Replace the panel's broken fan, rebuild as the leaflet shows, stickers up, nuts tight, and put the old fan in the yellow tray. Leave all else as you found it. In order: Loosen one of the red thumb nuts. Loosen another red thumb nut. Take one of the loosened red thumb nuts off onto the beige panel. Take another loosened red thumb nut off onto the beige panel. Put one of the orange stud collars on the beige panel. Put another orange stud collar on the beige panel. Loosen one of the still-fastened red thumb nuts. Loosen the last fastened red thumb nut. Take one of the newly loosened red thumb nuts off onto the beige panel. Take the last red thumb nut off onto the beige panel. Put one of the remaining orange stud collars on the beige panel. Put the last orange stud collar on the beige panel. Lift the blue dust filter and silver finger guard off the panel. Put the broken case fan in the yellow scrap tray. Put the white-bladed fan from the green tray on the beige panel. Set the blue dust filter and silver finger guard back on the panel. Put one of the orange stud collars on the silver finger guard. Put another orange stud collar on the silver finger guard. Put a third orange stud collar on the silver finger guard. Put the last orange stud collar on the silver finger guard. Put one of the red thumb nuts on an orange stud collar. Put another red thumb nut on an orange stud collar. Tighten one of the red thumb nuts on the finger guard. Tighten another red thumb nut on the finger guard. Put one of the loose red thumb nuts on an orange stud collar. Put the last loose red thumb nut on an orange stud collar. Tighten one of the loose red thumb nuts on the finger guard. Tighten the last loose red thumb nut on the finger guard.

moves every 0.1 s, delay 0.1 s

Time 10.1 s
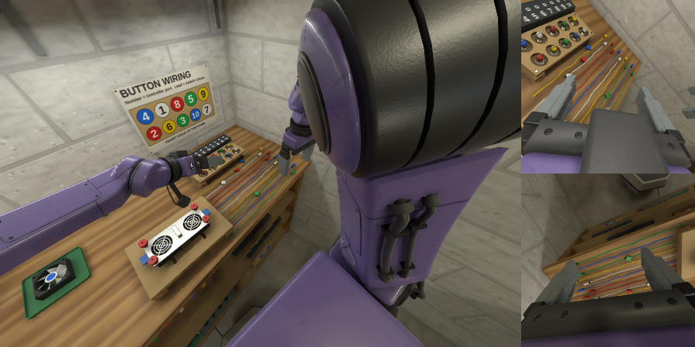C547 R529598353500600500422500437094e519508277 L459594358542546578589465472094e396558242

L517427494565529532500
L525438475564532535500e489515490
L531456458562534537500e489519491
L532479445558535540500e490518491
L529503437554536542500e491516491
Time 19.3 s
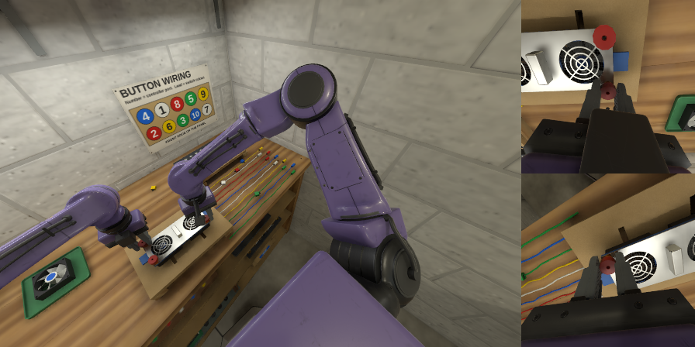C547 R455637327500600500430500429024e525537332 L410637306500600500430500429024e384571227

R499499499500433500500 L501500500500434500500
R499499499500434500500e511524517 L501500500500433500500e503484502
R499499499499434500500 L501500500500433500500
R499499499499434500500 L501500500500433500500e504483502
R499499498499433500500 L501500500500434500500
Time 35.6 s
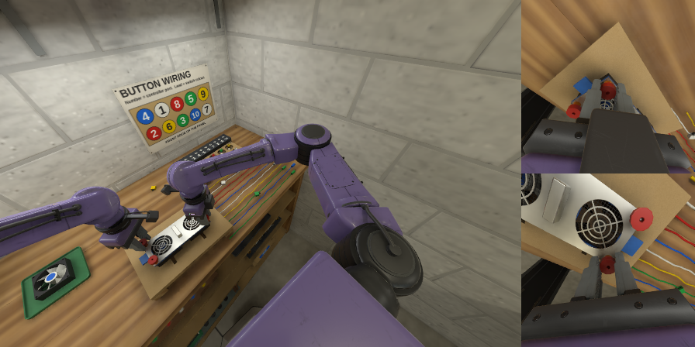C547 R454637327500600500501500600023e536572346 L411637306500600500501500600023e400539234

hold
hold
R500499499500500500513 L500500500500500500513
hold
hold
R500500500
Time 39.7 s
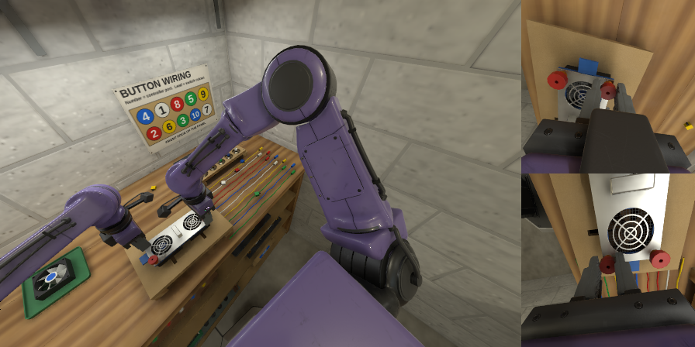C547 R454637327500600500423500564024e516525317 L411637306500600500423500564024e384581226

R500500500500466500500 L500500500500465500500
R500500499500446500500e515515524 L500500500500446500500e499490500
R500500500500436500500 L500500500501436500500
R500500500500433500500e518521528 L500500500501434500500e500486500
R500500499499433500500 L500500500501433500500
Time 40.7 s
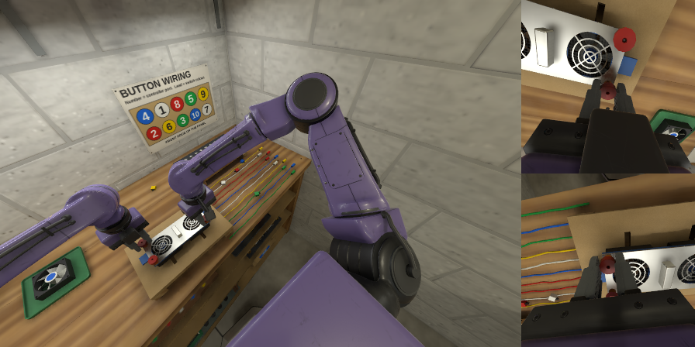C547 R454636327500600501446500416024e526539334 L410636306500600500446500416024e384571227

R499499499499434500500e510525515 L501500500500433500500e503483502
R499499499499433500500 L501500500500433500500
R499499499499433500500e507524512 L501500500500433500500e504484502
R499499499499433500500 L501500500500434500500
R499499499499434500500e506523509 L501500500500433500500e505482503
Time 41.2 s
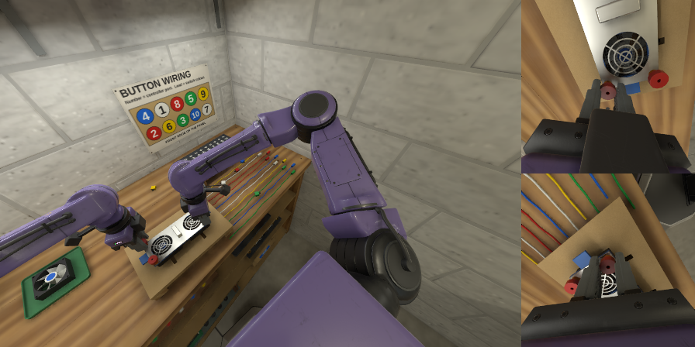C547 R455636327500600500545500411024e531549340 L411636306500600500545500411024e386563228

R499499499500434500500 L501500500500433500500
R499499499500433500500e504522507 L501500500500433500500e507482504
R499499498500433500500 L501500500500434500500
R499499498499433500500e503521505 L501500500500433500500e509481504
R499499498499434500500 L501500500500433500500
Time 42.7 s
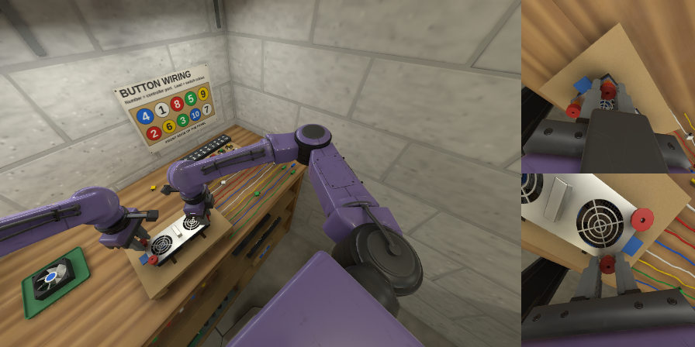C547 R454636327500600500500500600024e536572346 L411636306500600500500500600024e400538234

R500499499500500500512 L500500500500500500512
hold
hold
hold
hold
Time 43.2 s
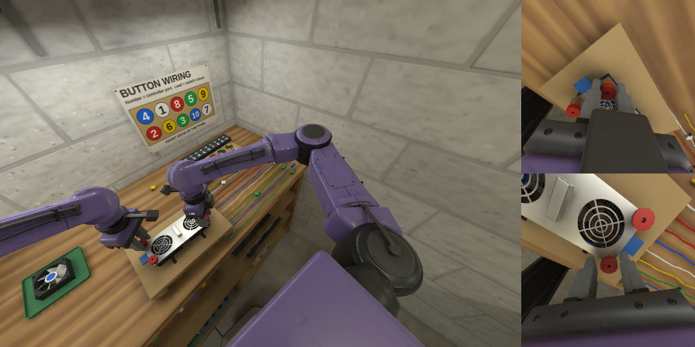C547 R454636327500600500500500600036e536572346 L411636306500600500500500600024e400539234

hold
R500500500500504500500 L500500500500504500500
R500500500500522500500 L501500500500522500500e492508497
R500500500500543500500e498491499 L500500500500543500500
R500500500500557500500 L500500500500558500500
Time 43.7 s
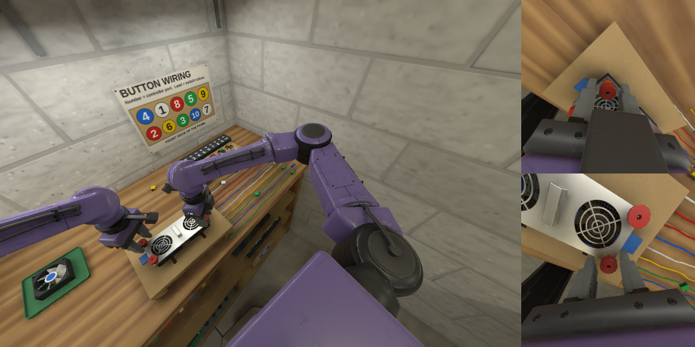C547 R454636327500600500515500599036e535571346 L411636306500600500515500599036e399539234

R500500499500562500500e497485498 L499500499500562500500e483520493
R500500500500563500500 L500500500500563500500
R500500500500564500500e496484497 L500500500500563500500e486521494
R500500500500564500500 L500500500500564500500
R500500500500564500500e496484496 L500500500500564500500e488521494
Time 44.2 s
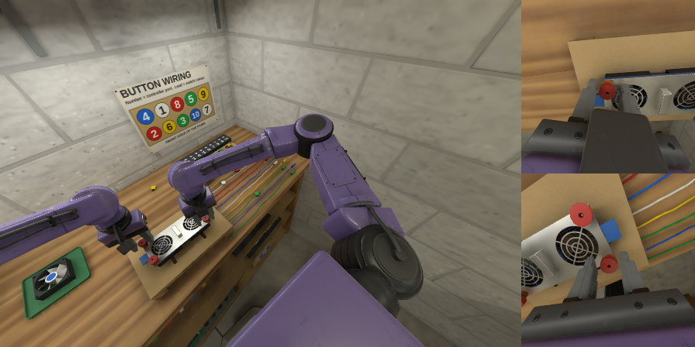C547 R454636327500600500594500535036e534563345 L411637306500600500594500535036e391550231

R500500500500564500500 L500500500500563500500
R500500500500563500500e496483495 L500500500500563500500e490521495
R500499500499563500500 L500500500500563500500
R501499500499563500500e495482494 L500500500500564500500e493519496
R500499500500564500500 L500500500501564500500
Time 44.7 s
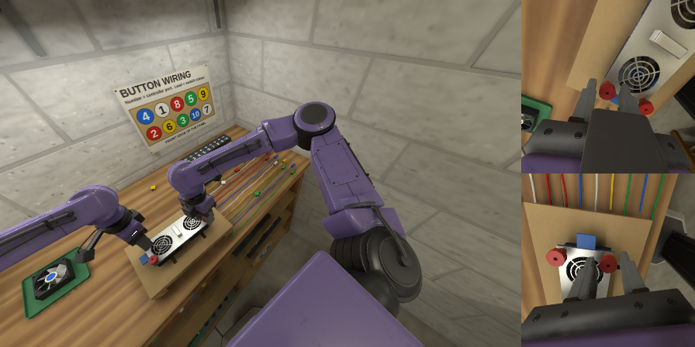C547 R454636327500600500586500449036e533556343 L411636306500600499586499449036e388557229

R501500499500564500500e494481492 L500500500501563500500e494519496
R500500500500564500500 L500500500500563500500
R500500500500563500500e493482491 L500500499500563501500e496518498
R500500501500563500500 L500500500500564501500
R500500500500563500500e492480488 L500500500500564500500e496518497
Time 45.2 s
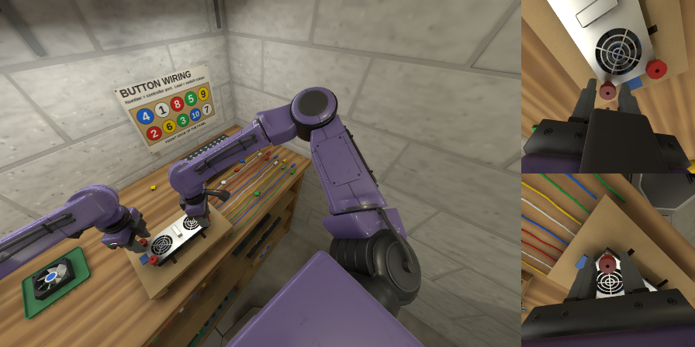C547 R454636327500600500494500400036e529546339 L411636306500600500494500400036e385566227

R500500500500564500500 L500500500500564500500
R500499499500564500500e490479485 L500500499500563500500e497518498
R500499499500564500500 L500500500500563500500
R501499500500560500500 L500500500500560500500
R501500500500541500500e493487488 L500500500500542500500e499511499
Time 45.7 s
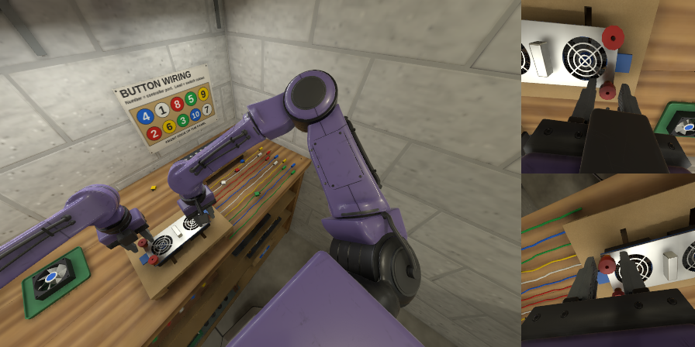C547 R454636327500600500418500442036e526538333 L411636306500600500419500442036e384572227

R500500500500520500500
R500500500
R500500501500501500464 L501500501500500500464
hold
L500500500
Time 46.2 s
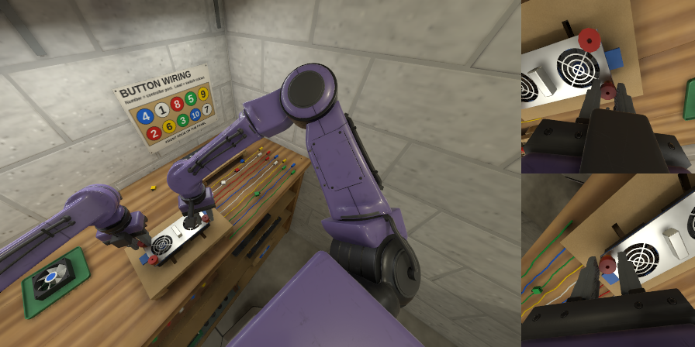C547 R454636327500600500406500466024e524534330 L411636306500600500406500466024e384575227

hold
R500500499500496501500 L500500500500497500500
R500500499500477500500 L500500500500478500500
R500500499499457500500e509515514 L500500500500457500500e500490500
R500500499499442500500 L501500500500442500500
R500500499499437500500e512523518 L501500500500438500500e501486501
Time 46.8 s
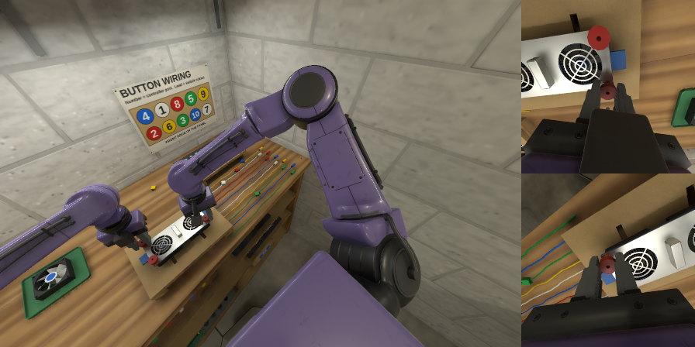C547 R454636327500600500416500445024e525536332 L411636306500600500417500445023e384573227

R500500499499436500500 L501500500501437500500
R499500499499436500500e510525516 L501500500500436500500e502485501
R499500499499436500500 L501500500500436500500
R499499499499435500500e508524513 L501500500500436500500e503484502
R499499499500435500500 L501500500500437500500
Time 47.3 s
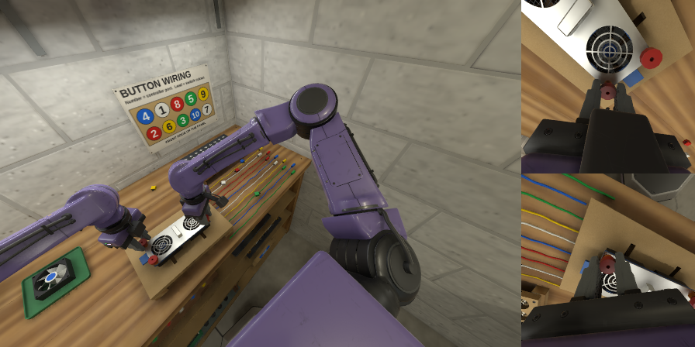C547 R455636327500600500499500400024e530546339 L411636306500600500500500400023e385566227

R499499499500436500500e507522510 L501500500500437500500e505484502
R499499499499436500500 L501500500500436500500
R499499499499436500500e506522508 L501500500500436500500e506483503
R499499499499436500500 L501500500500436500500
R499499499499436500500e504520506 L501500500500437500500e508482504
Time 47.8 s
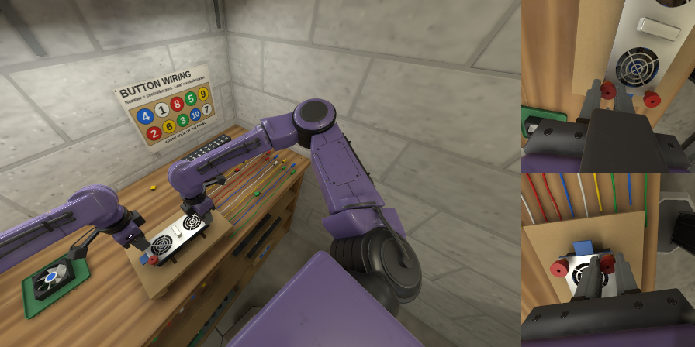C547 R454636327500600500583500444024e533555343 L411636306500600500584500445023e387558229

R499499499500435500500 L501500500500436500500
R499499499500435500500e503519505 L501500500500436500500e510482505
R499499499500436500500 L501500500500436500500
R499499499500436500500e502519504 L501500500500437500500e511483506
R499499499500436500500 L501500500500437500500
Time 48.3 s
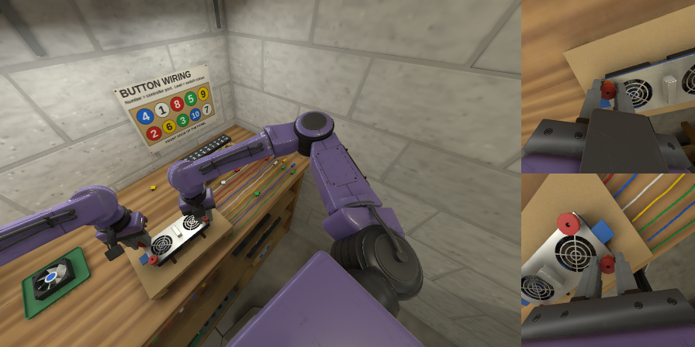C547 R454636327500600500592500539024e534564345 L411636306500600500592500540023e391549230

R499499499500436500500e502518502 L501500500500437500500e515481507
R500500499500436500500 L500500500500436500500
R500500499500439500500e502517502 L500500500500440500500e516482507
R500498499500458500500 L500498500500458500500
R499496499500479500500 L500496500
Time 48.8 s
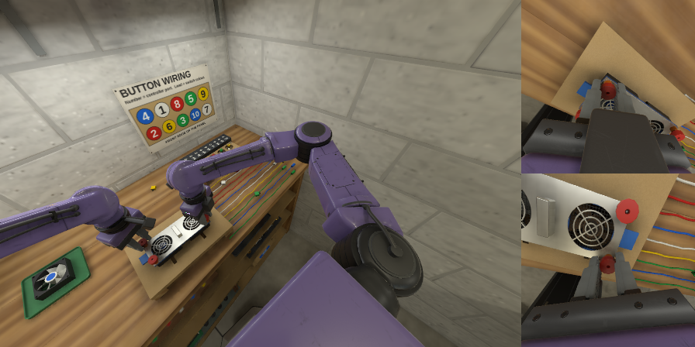C547 R454636327500600500518500598024e535571346 L411636306500600500518500598023e398540233

R499493499 L500492500
R500491499 L500490500
L500492500500500500500
hold
R500499501
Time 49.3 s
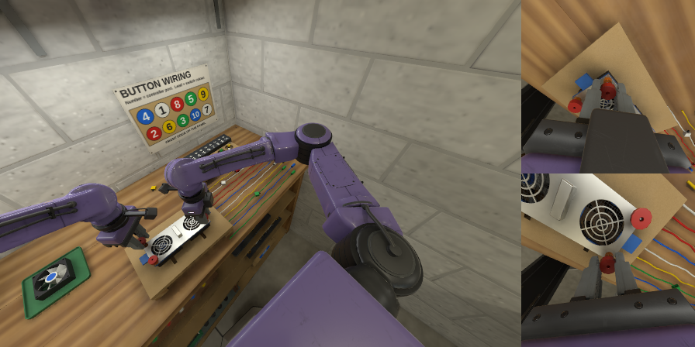C547 R454634327500600500500500600024e536571346 L411634306500600500500500600023e400538233

R500500501 L500500500
hold
R502500500500502500500 L499500499500502500500
R509500500500511500500 L492500500500511500500
R517500500500522500500 L483500501500523500500e487513493
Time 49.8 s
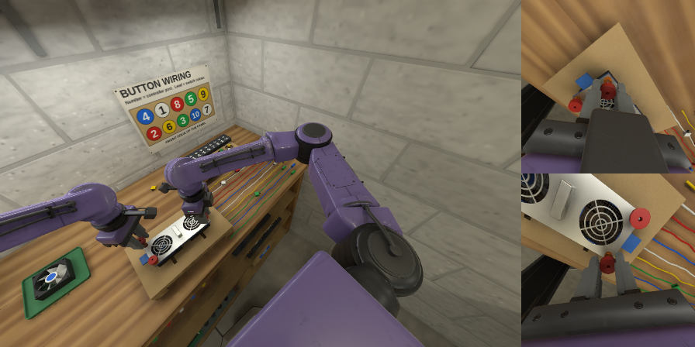C547 R455633327500600500501500600024e537571346 L410633306500600500501500600023e399538233

R527500500499536500500 L472500502500536500500e480521490
R532501500499545500500 L467501501500545500500e478525489
R528506500499551499500e526493500 L471507501500550500500e481525491
R520514500500551499500e515497500 L480515500500550500500e485526495
R510524500500545499500e504503500 L490525500500545501500e488527500
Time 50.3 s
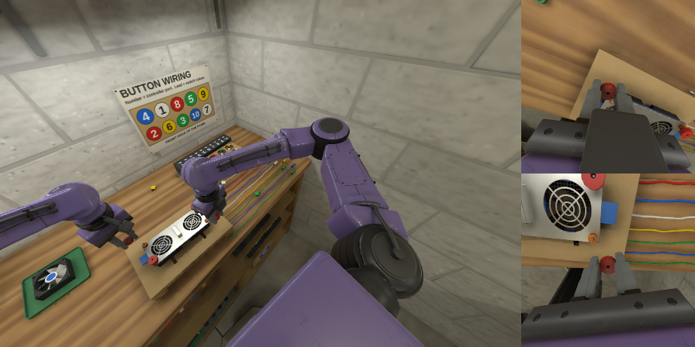C547 R466635327500600500559500581024e547567347 L399635307501600500559500581023e391549229

R504530501500536500500 L496531501500537501500
R501528500500522500500 L499529500500523500500
R500522500 L500522500
R500514499500503500500 L500513500
R500508499 L501507500
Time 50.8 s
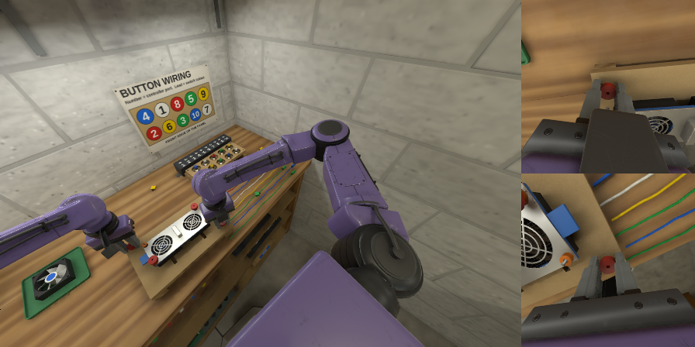C547 R468646327500600500586500550024e546570347 L397646306500600499587500550023e389557231

L500504500
hold
hold
R500500500500500500513 L500501499500500500513
hold
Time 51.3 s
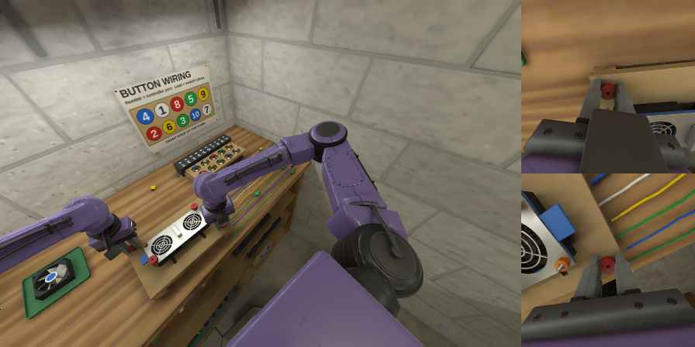C547 R468647327500600500587500550024e546571347 L397647307500600500587500550023e389557231

L500500500
hold
R500498500 L500497500
R500490500 L500489500
R500480500500502500500 L500480500500502500500
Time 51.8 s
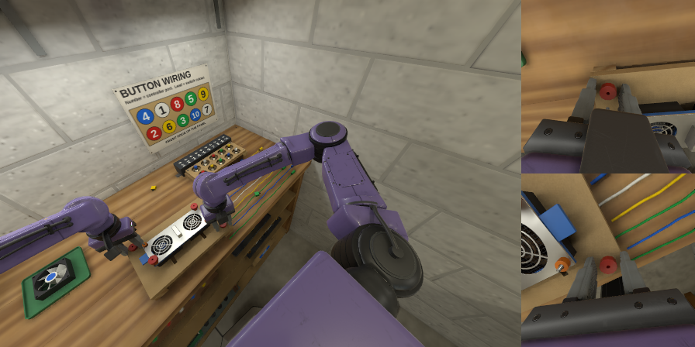C547 R468647327500600500587500550037e546570347 L397647307500600500587500550036e389557231

R500473500500511500500 L500472500500510500500
R500471499500523500500e503484498 L501471500501521500500e497494491
R497474500500537500500e499483497 L504474499500534500500e496499491
R491479500500547500492e492481497 L510479499500544500492e496503493
R479487501500552500500e479480496 L520487499500549500500e498504498
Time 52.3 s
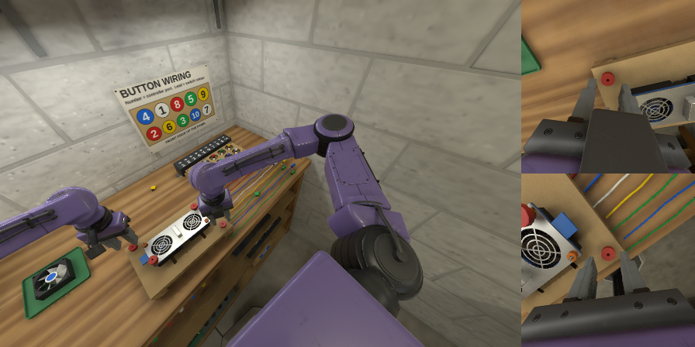C547 R467636327500600500598500520037e546562346 L398636307500600500597500523036e388554227

R470494501500552500500e468482495 L529494500500548500500e499506502
R469498501500544500500e468487494 L530499499500541500500e499507504
R475499501500534500500e475491495 L525500499500532500500
R485499500500522500500 L516500500500520500500
R492500500500513500500 L510500500500511500500
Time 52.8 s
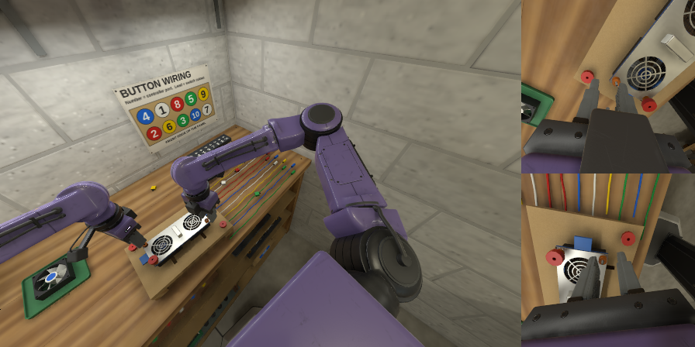C547 R457633327500600500590500457029e536557344 L408633306500600500593500463028e388556228

R497500500 L505500500500505500500
hold
hold
hold
R500504499 L500504499
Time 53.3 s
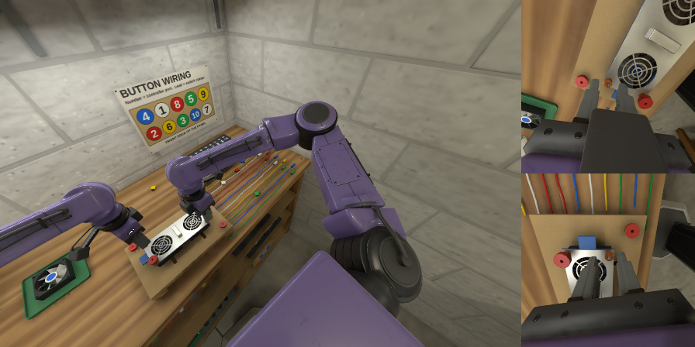C547 R454633327500600500585500447029e534556343 L411633306500600500588500453028e388556228

R500509499 L500509499
R500513499 L500513499
R500514499 L500514500
R500512499 L500512500
R500508500 L500508500
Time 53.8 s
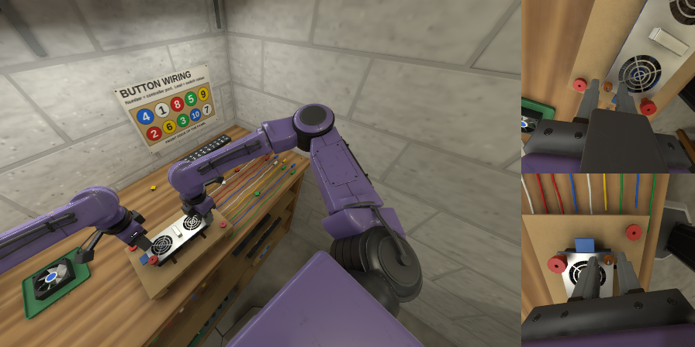C547 R454638327500600500585500447029e533558344 L411638306500600500588500453028e387558229

L500504500
hold
hold
R500500500500500500471 L500500500500500500472
hold
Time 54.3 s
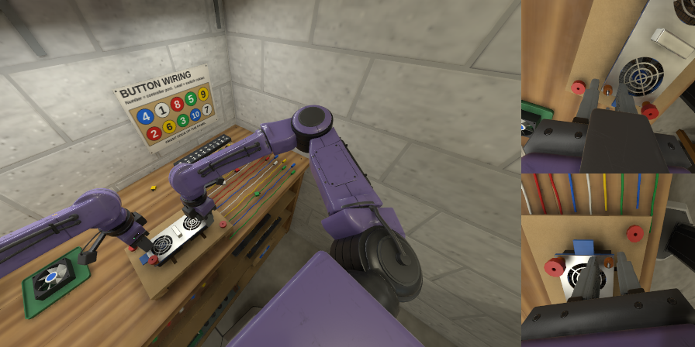C547 R454639327500600500585500447026e532559344 L411640306500600500588500453016e387559229

hold
R500500500
L500499500
R500496500 L500495500
R500491500 L500491500
R500485500 L500485500
R500482500e504494499 L500483500
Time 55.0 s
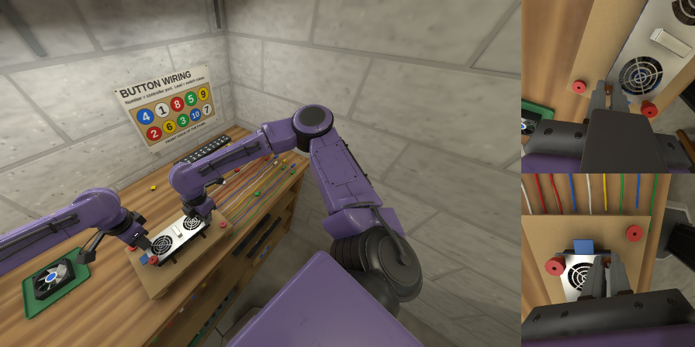C547 R454638327500600500585500447012e533558344 L411638306500600500588500453012e387558229

R500486500 L500487500
hold
hold
hold
hold
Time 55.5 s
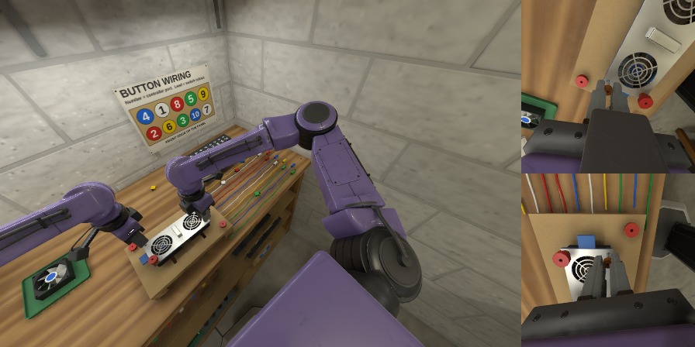C547 R454633327500600500585500447012e534556343 L410633306500600500589500453012e388556228

R504500493500512500500 L497499506500511500500e499508503
R509500486500525500500 L492499513500523500500
R514501479500540500500 L486500521500537500500
R516503475500549500500e503480494 L484502525500546500500e504520516
R514508479500555500500e500482493 L486507521500551501500e503524514
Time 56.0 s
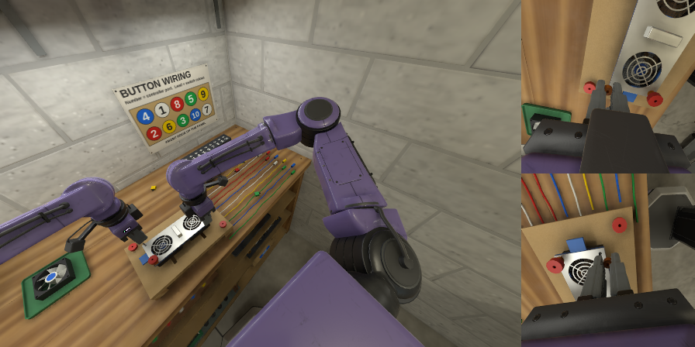C547 R457633323500600500568500427012e534553342 L408633310501600500575499434012e388559231

R510514486500556500500e495486493 L491514514501551501500e501525509
R505523493499550500500e490493495 L496524507501545500500e499526505
R501529497499540500500e487500498 L498531503501537500500
R500527499500524500500e488506500 L499530501500523500500
R500521500500511500500e492507501 L500523500
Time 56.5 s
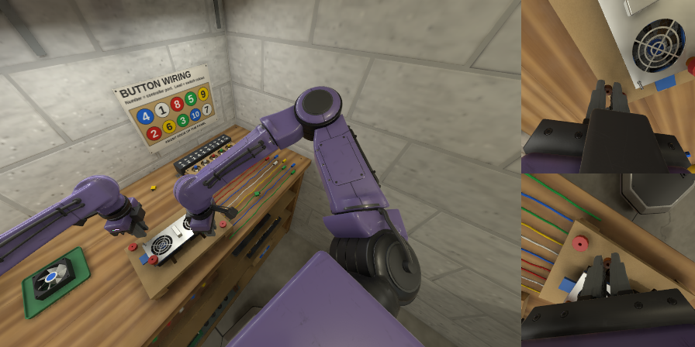C547 R461642317500600500492500400012e530548340 L404642316500600500508500400012e389572236

R500513500 L500513500
R501508500 L501507499
L500503499
hold
hold
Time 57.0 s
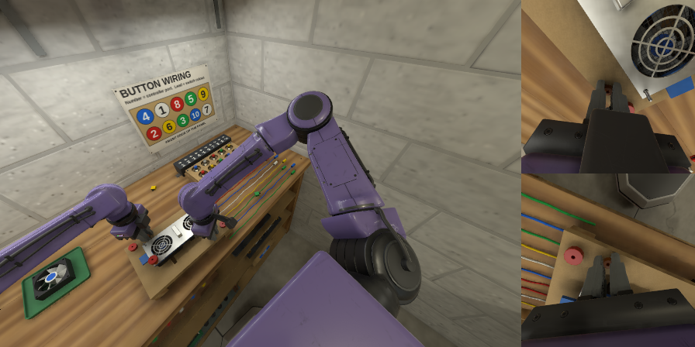C547 R461647317500600500487500401012e529550340 L404647316500600500503500400012e389574236

hold
R500500500500500500516 L500500500500500500516
hold
hold
hold
